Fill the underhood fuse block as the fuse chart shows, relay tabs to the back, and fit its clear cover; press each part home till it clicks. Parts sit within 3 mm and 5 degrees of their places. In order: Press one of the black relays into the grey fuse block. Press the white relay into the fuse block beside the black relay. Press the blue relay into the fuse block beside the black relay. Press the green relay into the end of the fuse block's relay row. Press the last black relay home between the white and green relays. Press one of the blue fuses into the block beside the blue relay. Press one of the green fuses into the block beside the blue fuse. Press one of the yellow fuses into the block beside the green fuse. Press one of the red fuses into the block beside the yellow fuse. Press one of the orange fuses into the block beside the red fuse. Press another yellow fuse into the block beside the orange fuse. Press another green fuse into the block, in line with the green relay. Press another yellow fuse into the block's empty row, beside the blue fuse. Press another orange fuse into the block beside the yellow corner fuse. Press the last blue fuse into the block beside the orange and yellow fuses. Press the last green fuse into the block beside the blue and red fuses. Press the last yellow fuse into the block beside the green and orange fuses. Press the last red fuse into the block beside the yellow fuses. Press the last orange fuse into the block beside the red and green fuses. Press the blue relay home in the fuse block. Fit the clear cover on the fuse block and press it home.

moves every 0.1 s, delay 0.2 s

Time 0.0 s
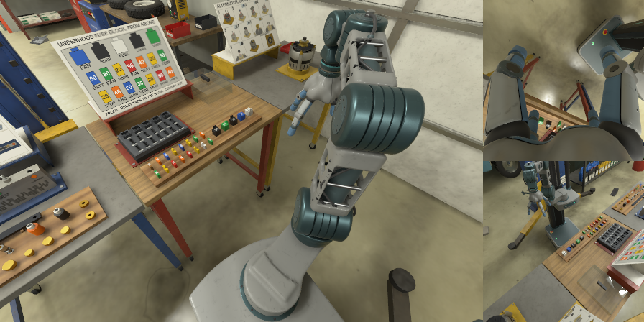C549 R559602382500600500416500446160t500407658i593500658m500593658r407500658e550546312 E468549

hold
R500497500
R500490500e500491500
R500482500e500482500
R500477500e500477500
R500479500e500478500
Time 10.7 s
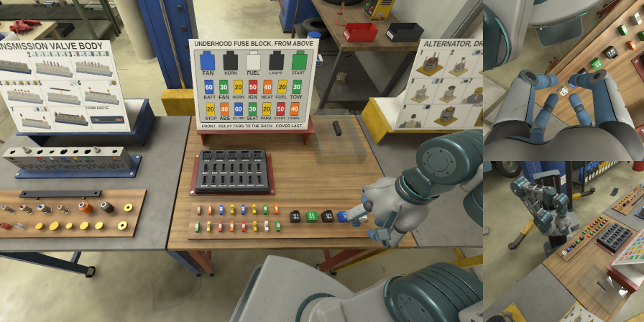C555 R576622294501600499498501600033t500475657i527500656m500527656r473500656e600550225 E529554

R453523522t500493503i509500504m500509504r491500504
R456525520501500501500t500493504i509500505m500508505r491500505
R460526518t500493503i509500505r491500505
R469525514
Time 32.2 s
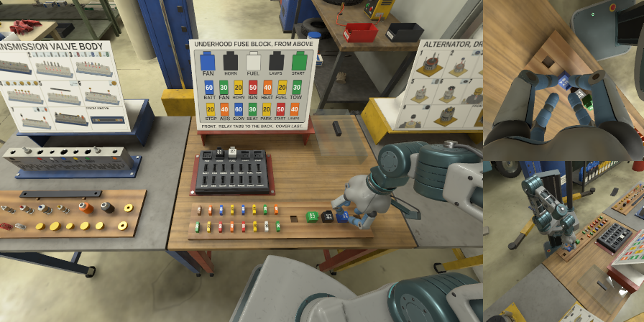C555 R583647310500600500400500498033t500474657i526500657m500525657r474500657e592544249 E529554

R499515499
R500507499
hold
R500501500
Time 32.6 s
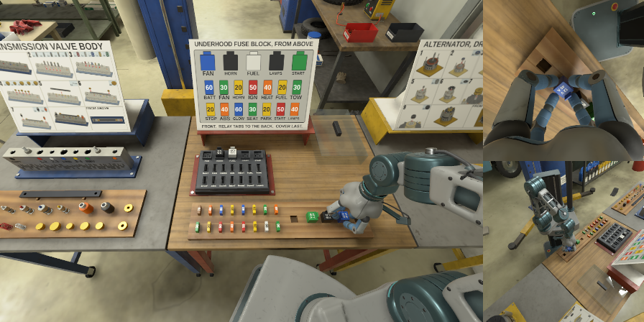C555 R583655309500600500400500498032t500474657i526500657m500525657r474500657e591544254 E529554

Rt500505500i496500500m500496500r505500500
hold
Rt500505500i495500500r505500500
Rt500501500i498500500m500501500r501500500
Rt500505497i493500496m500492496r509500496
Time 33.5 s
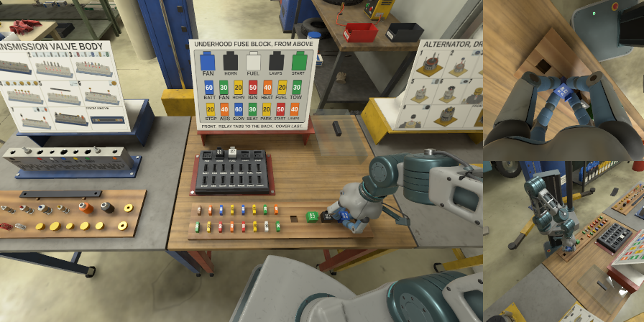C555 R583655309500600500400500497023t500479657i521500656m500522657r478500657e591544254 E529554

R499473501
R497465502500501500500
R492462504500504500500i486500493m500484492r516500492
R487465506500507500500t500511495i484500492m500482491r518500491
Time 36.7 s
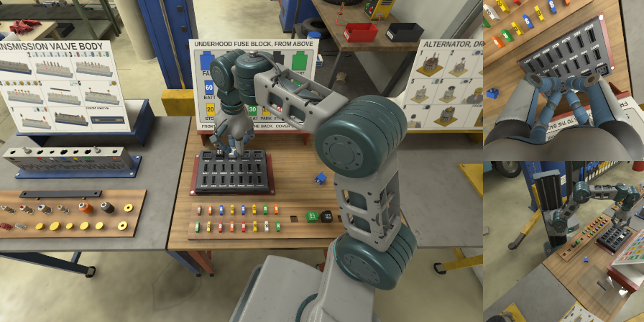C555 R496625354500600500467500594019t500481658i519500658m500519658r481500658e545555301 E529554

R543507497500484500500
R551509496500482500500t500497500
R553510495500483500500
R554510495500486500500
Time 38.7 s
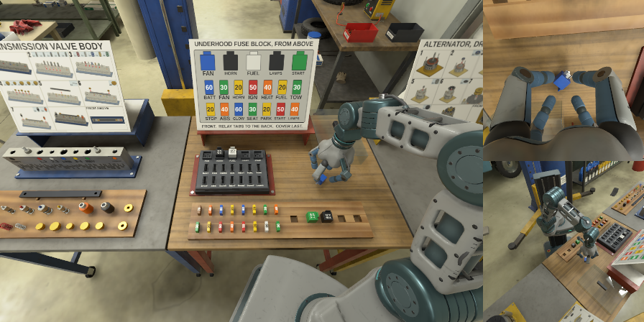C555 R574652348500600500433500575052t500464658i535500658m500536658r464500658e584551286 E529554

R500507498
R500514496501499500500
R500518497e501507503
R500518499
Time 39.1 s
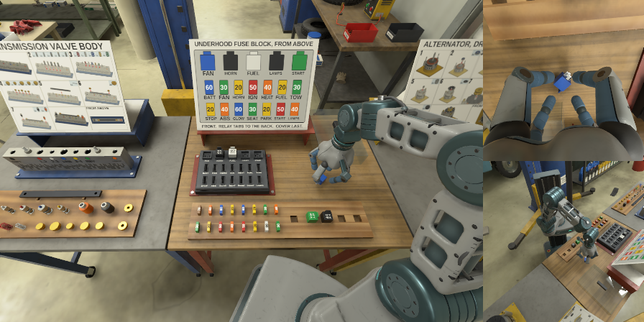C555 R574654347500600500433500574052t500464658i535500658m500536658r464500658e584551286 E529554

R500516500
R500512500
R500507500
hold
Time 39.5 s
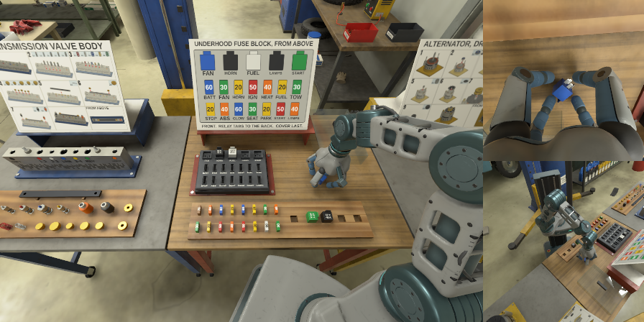C555 R574661347500600500433500574052t500464658i535500658m500536658r464500658e584553288 E529554

hold
Rt500506500i493500500m500493500r507500500
Rt500512500i487500500m500487500r513500500
Rt500512500i487500500m500487500r513500500
Rt500504499i494500498m500494498r506500498
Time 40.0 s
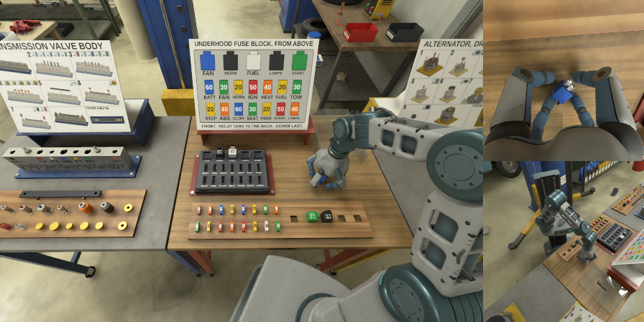C555 R574662347500600501433500574050t500466658i534500658m500534658r466500658e584554289 E529554

Rt500504497i491500495m500492495r509500495
Rt500506496i486500493m500489494r514500493
Rt500506497i485500493m500489495r514500493
Rr514500494
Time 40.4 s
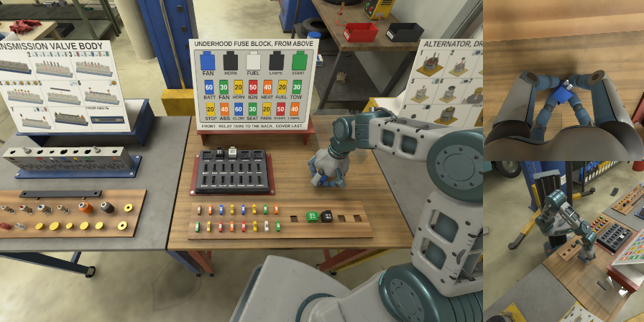C555 R574662347500600501433500574027t500476656i526500657m500523656r474500657e584554289 E529554

hold
R500498500
R500497500
R501495500
R501493499500501500500
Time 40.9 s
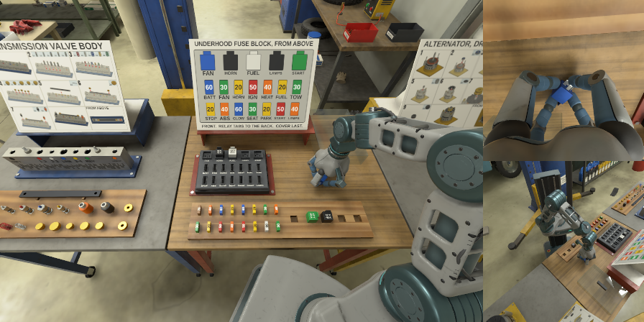C555 R574661347500600500433500574024t500478655i525500657m500521655r475500657e584554289 E529554

R503492497500504500500
R505493495500507500500
R508496494499511500500
R509498493499514500500
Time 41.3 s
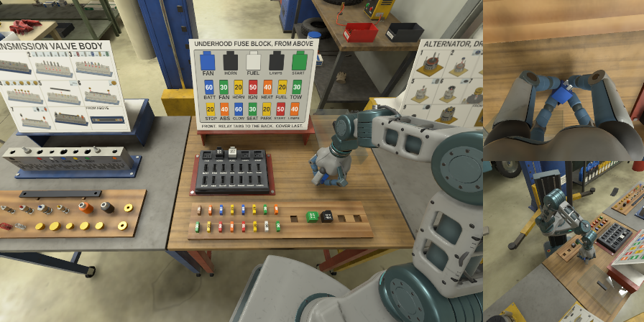C555 R575659346500600501434500576024t500478655i525500657m500521655r475500657e585553287 E529554

R509499493500516500500
R508500493500516500500
R508501493500516500500
R508502494500516500500
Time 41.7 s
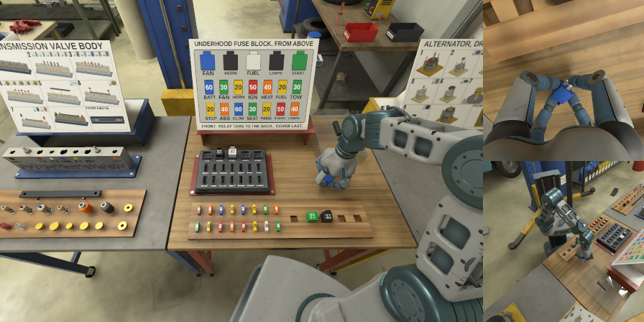C555 R578658343500600500450500587024t500478655i525500657m500521655r475500657e586552284 E529554

R508503494500516500500
R507505495500516500500
R504506497500516500500
R502505498500516500500
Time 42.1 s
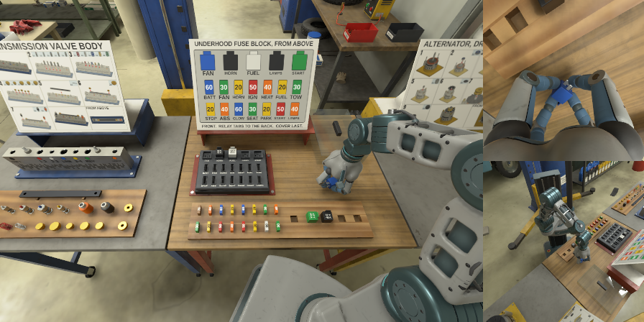C555 R582659341500600500472500596024t500478655i525500657m500521655r475500657e588551283 E529554

R501504499500513500500
R501503499500509500500
R500502500500505500500
hold
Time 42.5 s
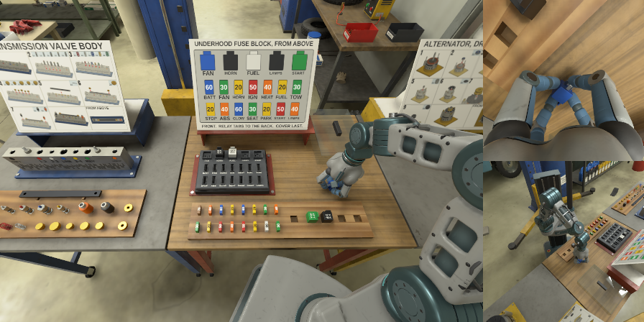C555 R583661340500600500494500600024t500478655i525500657m500521655r475500657e588551283 E529554

R500500500
Rt500503499i490500496m500493497r511500496
R500501500t500501500i496500499m500498499r504500499
Rt500499500i501500500m500501500r499500500
R500500500t500497500i503500500m500503500r497500500
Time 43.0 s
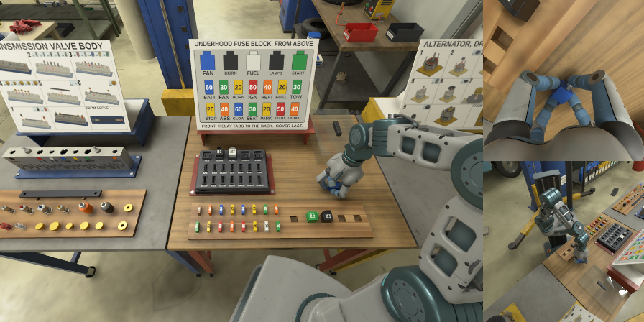C555 R583661340500600500498500600024t500478655i525500657m500521655r475500657e588551283 E529554

Rt500495500i505500500m500505500r495500500
Rt500489501i510500500m500512501r490500500
Rt500490501r492500500
Rt500493501m500508501
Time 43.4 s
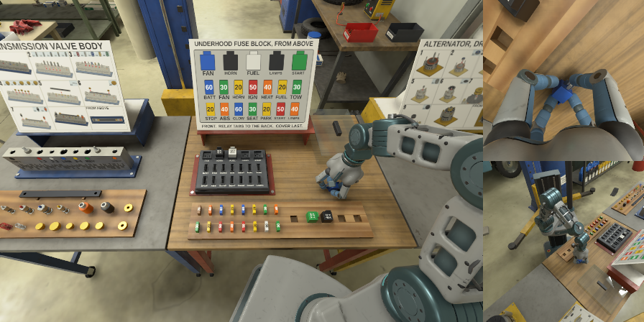C555 R583662340500600500498500600033t500474656i529500657m500526656r470500657e588551283 E529554

Rt500497501i502500500m500504501
Rt500498501
R500499500
R500493500
R500484500
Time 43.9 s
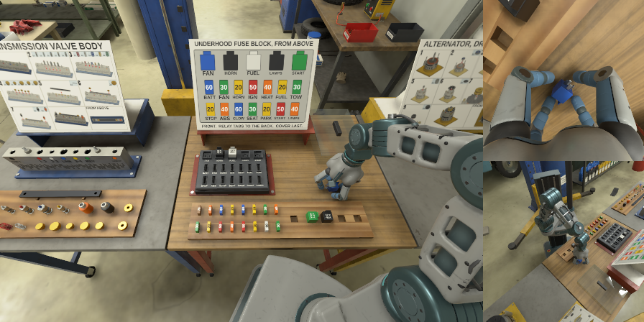C555 R583662340500600500498500600052t500464657i536500657m500536657r464500657e588551283 E529554

R500471500
R501460500t500494500i506500500m500506500r494500500
R503457500t500482500i518500500m500518500r482500500
R505460501m500517500
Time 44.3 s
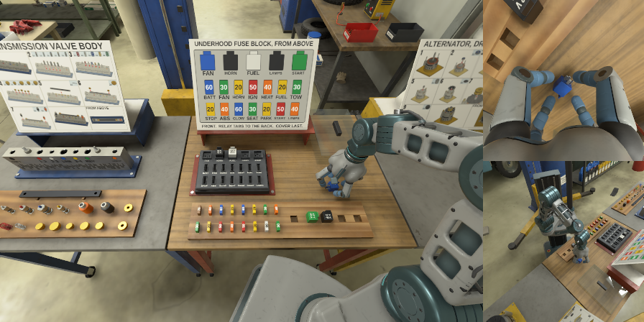C555 R583655340500600501498499600053t500464657i536500657m500536657r464500657e588549280 E529554

R505470501
R504481500
R502490500
R501496500
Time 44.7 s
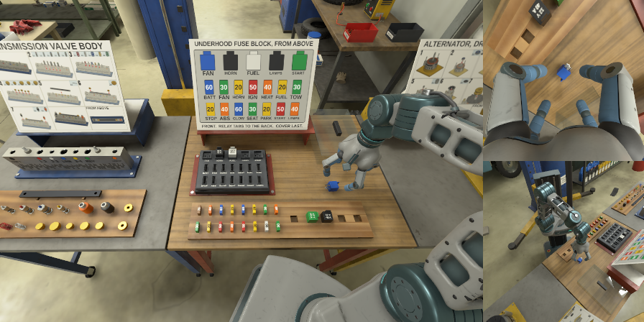C555 R585639340500600501498499600087t500447657i553500657m500552658r447500657e589547273 E529554

hold
R500499500
hold
hold
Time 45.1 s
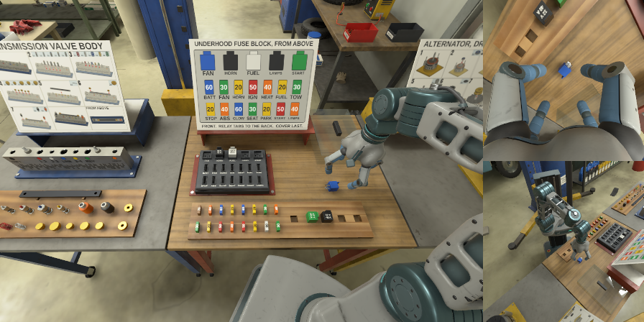C555 R585636340500600500498500600089t500446657i554500657m500554657r446500657e589546272 E529554

hold
Rt500497501i504500501m500503501r496500501
Rt500488503i519500502m500512503r481500502
Rt500475503i538500499m500526503r462500499
Rt500470500i552500489m500532500r448500489
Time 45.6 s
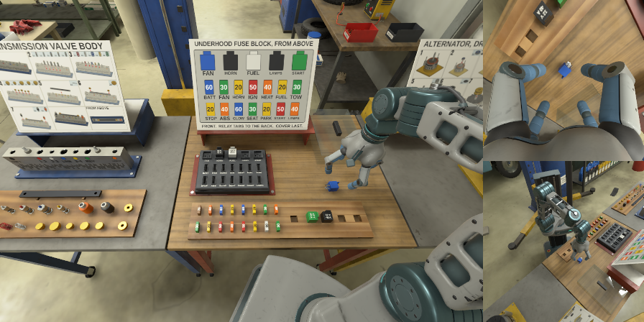C555 R585636340500600500498500600093t500444658i556500658m500556658r444500658e589546272 E529554

Rt500474497i550500480m500527497r451500480
Ri530500484r470500484
Ri516500488r483500488
Ri508500494m500503499r492500494
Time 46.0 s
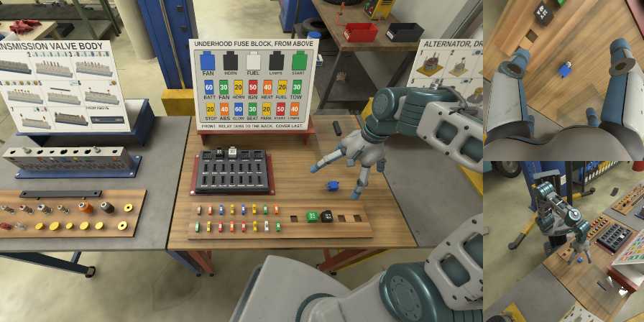C555 R585636340500600500498500600160t500409659i613500647m500589659r388500647e589546272 E529554

hold
R500501500500499500500t500512500m500489500
R500501500500497500500
R500501500500496500500t500510499m500489499
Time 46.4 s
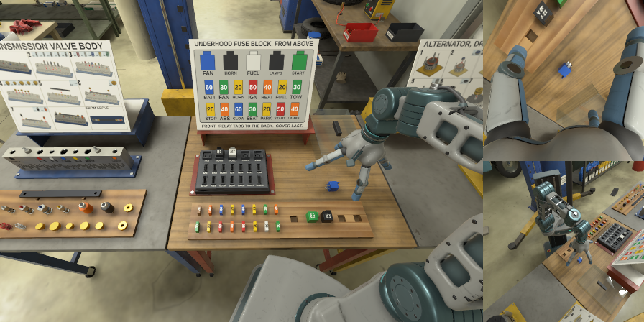C555 R585636340500600500498500600160t500407658i624500638m500593658r376500638e589546272 E529554

R500501500500496500500t500510499m500490499
R500502500500497500500t500511500m500489500
R500503500t500512500m500488500
R500503500t500512500m500488500
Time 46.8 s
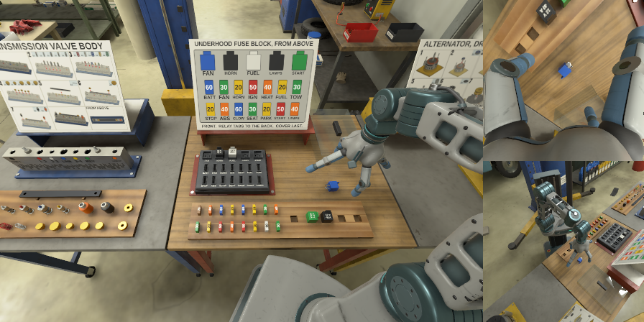C555 R585636340500600500493500600134t500424658i624500638m500577657r376500638e589546272 E529554

R500504500t500511500m500489500
R500505500t500512500m500488500
R500505500t500512500m500488500
R500506500t500512500m500488500
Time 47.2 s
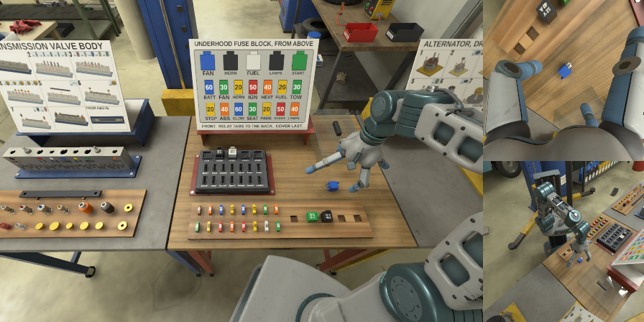C555 R585638340500600500492500600105t500439658i624500638m500563658r376500638e589547273 E529554

R500507500t500512500m500488500
R500507500t500512500m500488500
R500507500t500513500m500488500
R500508500t500513500m500487500
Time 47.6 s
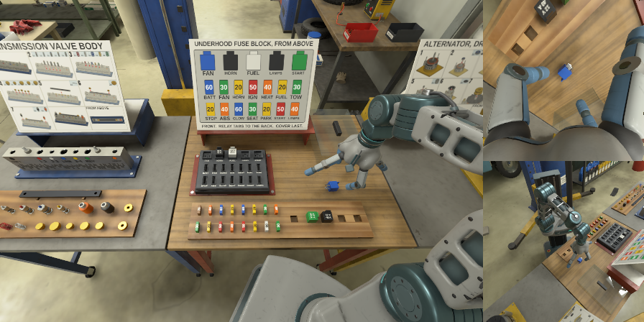C555 R585641340500600500492500600075t500455658i624500638m500549658r376500638e589547274 E529554

R500509500t500506500m500487500
R500508500t500505500m500494500
R499507500t500501500
R499506500t500505498i499500501m500495498
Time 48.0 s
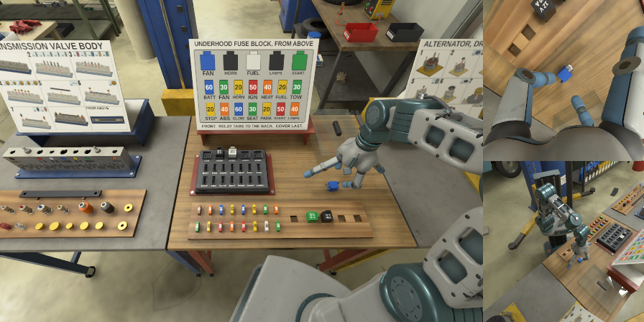C555 R585644340500600500492500600047t500468658i624500638m500534658r376500638e589547275 E529554

R500506500t500501500i499500500m500497500
R500505500i500500499m500498500
R500505500i501500499
R500504500
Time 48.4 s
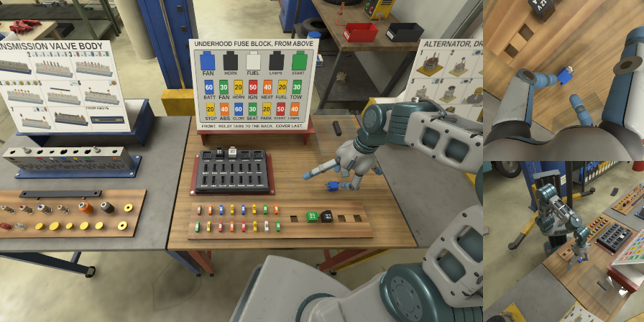C555 R585647340500600500492500600041t500471657i623500639m500530657r376500638e589548276 E529554

R500504500
R500503500
R500503500
R500503500
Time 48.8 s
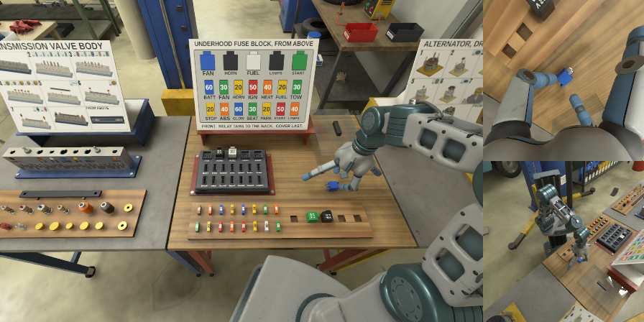C555 R585649340500600500492500600041t500470658i625500638m500530657r376500638e589548277 E529554

R500503500
R500502500
hold
R500501500
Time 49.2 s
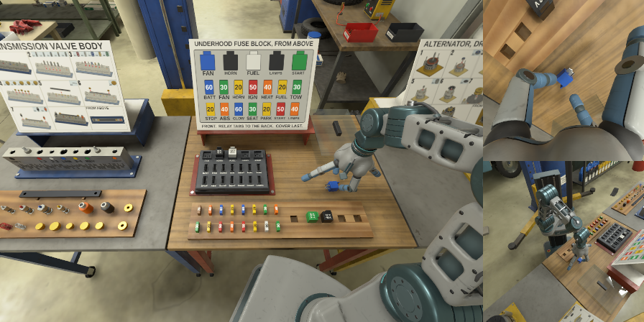C555 R585650340500600500492500600041t500470658i624500638m500530657r376500638e589548278 E529554

hold
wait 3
R500501500
hold
hold
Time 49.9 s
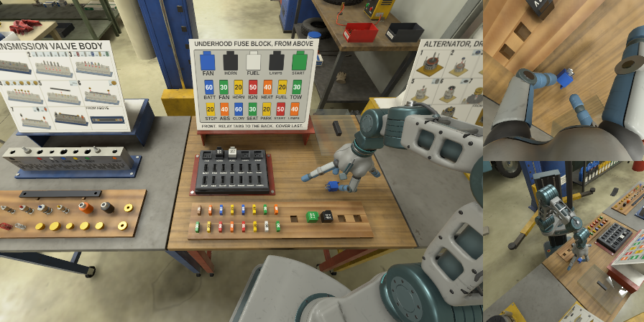C555 R585650340500600500492500600041t500470658i624500638m500530657r376500638e589548278 E529554

hold
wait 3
R500511500
R500522499
R500524500
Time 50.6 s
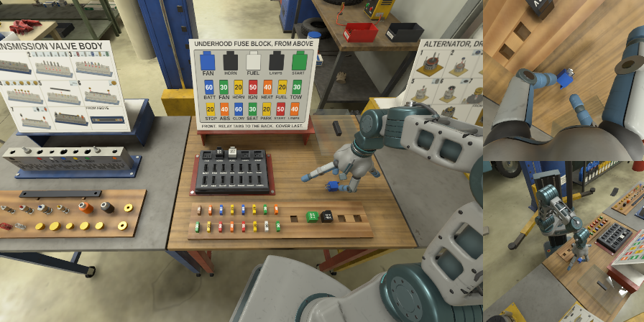C555 R585651340500600500492500600041t500470658i624500638m500530657r376500638e589548278 E529554

R500519500e502508508
R500513500
R500509499
R500505500
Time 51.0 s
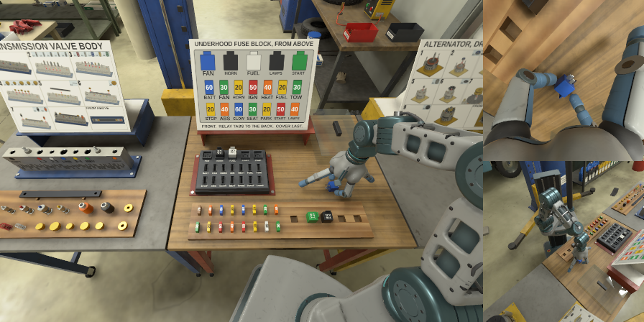C555 R585660340500600500492500600041t500470658i624500638m500530657r376500638e589551282 E529554

hold
hold
Rt500506500m500495500
hold
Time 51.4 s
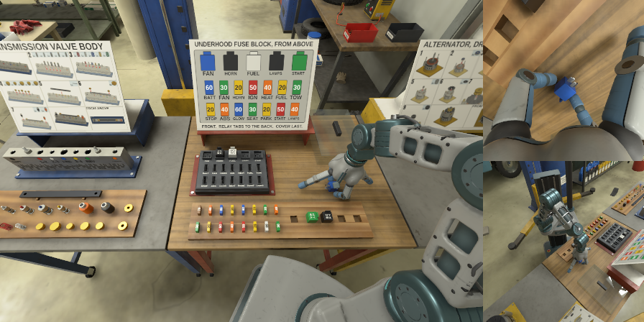C555 R585662340500600500492500600041t500470658i624500638m500530657r376500638e589552283 E529554

Rt500506500m500495500
Rt500506500m500495500
Rt500506500m500495500
Rt500506500m500495500
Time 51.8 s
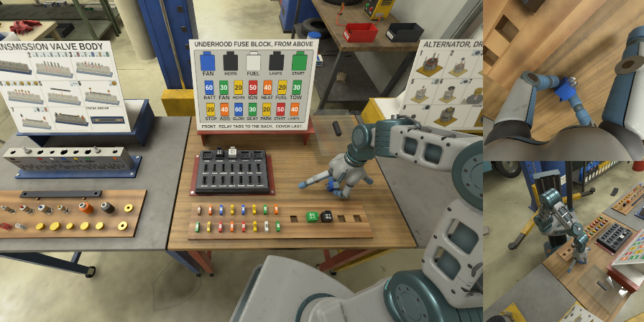C555 R585662340500600500492500600030t500477658i624500638m500525657r376500638e589552283 E529554

Rt500503499i499500501m500497499
Rt500505497i495500505m500492496r503500502
Ri493500506r506500505
Rt500506497i493500506m500490496r507500506
Ri493500505m500491497r507500505
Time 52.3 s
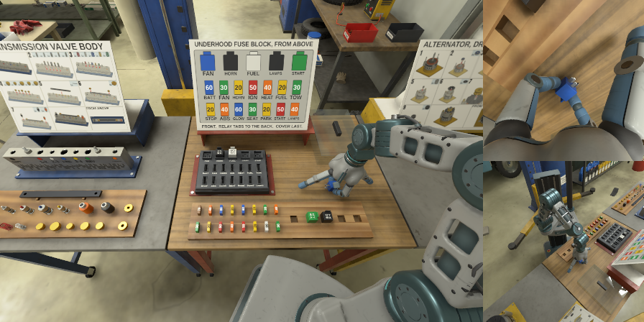C555 R585662340500600500492500600024t500480658i623500639m500523658r377500639e589552283 E529554

Ri493500505r507500505
Ri493500505r507500505
R500497500i493500505r507500504
R500494500i494500504r507500504
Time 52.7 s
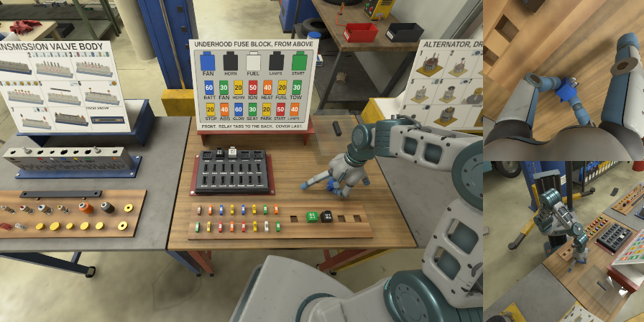C555 R585662340500600500492500600024t500480658i614500646m500523658r386500646e589552283 E529554

R500491500r506500504
R500489500
R500486500
R500485500t500506498i498500501
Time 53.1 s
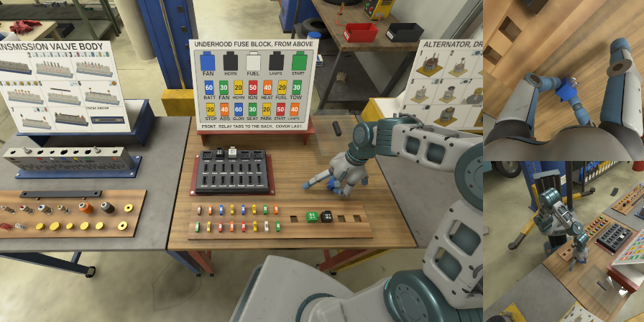C555 R585660340500600500492500600024t500480658i607500651m500523658r394500651e589551282 E529554

R500489500
R500494500
hold
R499499500
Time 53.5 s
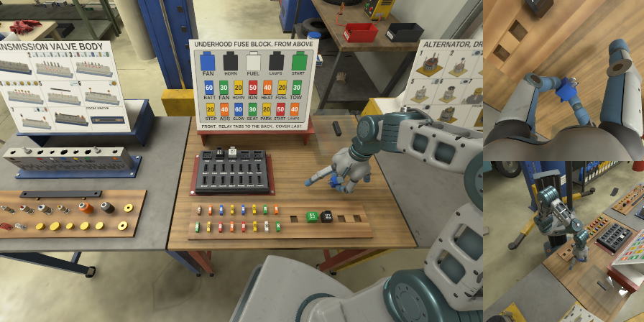C555 R585654340500600500492500600024t500480658i605500652m500523658r395500652e589550279 E529554

hold
hold
hold
R507500496500501501500
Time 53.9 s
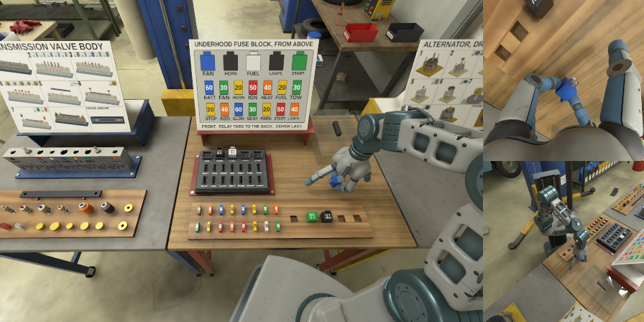C555 R585654340500600500492500600024t500481658i605500652m500523658r396500652e589550279 E529554

R514500491500502502500
R522499485500504503500
R527499481499505504500
R529499480499504503500
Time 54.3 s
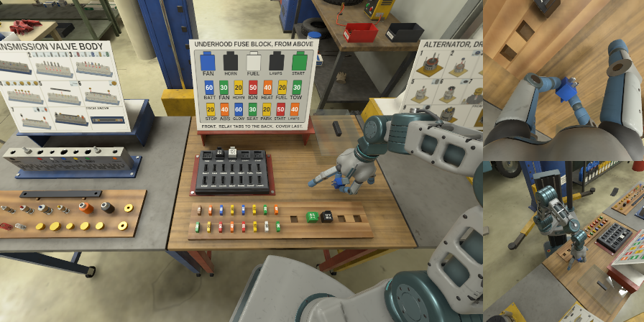C555 R589654338498600500494500600024t500481658i605500652m500523658r396500652e591550277 E529554

R529500480500503502500
R529499480500502501500
R529499480
R529500480
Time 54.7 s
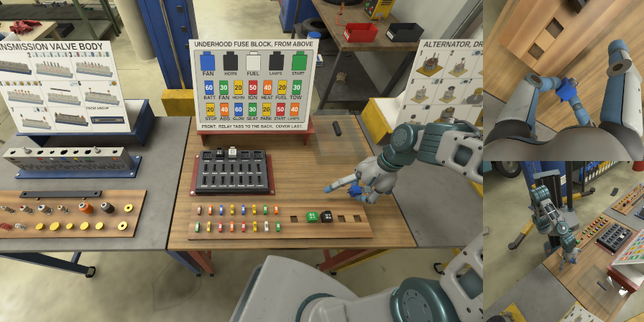C555 R601654329494600500500500600024t500481658i605500652m500523658r396500652e596549271 E529554

R527502481
R522504485t500505498m500490496
R516505490
R509504495
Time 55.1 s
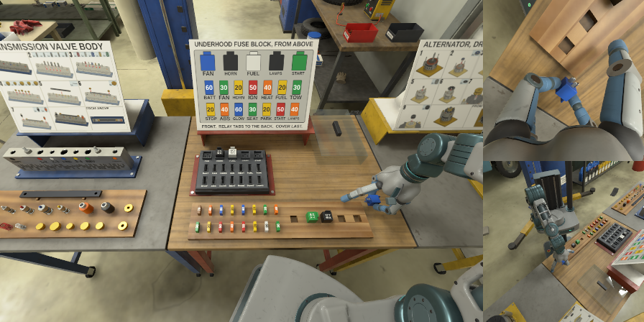C555 R612654321494600500500500600024t500481658i605500652m500523658r396500652e600548265 E529554

R503503498
hold
hold
hold
